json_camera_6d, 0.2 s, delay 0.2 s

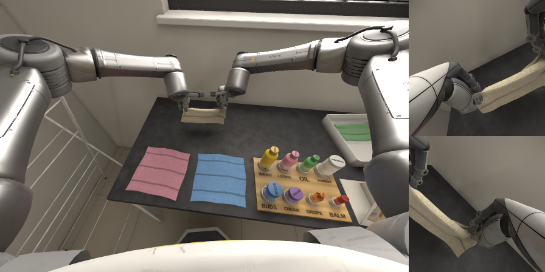R 89 -151 765, 0 60 80, -12 -79 60, 0, tips 18 48 132, 30 55 134, 7 63 135, -11 56 132. L -94 -133 752, 0 61 79, 13 79 -61, 0, tips 19 -50 130, 24 -67 136, 7 -66 135, -11 -60 132. Base. Head -4 52. Camera 693, 0 -61 -79
{"right": {"position": [0.089, -0.151, 0.765], "rotation": [-0.992, 0.100, -0.073, -0.124, -0.790, 0.600], "gripper": 0.000, "thumb": [0.018, 0.048, 0.132], "index": [0.030, 0.055, 0.134], "middle": [0.007, 0.063, 0.135], "ring": [-0.011, 0.056, 0.132]}, "left": {"position": [-0.094, -0.133, 0.752], "rotation": [0.992, -0.100, 0.077, 0.126, 0.785, -0.606], "gripper": 0.000, "thumb": [0.019, -0.050, 0.130], "index": [0.024, -0.067, 0.136], "middle": [0.007, -0.066, 0.135], "ring": [-0.011, -0.060, 0.132]}, "base": [0.000, 0.000, 0.000], "head": [-0.069, 0.908]}

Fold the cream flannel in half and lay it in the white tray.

{"right": {"position": [0.132, -0.158, 0.750], "rotation": [-0.984, 0.142, -0.108, -0.179, -0.779, 0.601], "gripper": 0.000, "thumb": [0.021, 0.076, 0.117], "index": [0.021, 0.041, 0.127], "middle": [0.006, 0.051, 0.130], "ring": [-0.011, 0.055, 0.132]}, "left": {"position": [-0.050, -0.130, 0.729], "rotation": [0.983, -0.141, 0.115, 0.182, 0.778, -0.601], "gripper": 0.000, "thumb": [0.021, -0.070, 0.120], "index": [0.022, -0.045, 0.127], "middle": [0.006, -0.056, 0.131], "ring": [-0.011, -0.061, 0.132]}, "base": [0.000, 0.000, 0.000], "head": [-0.069, 0.908]}
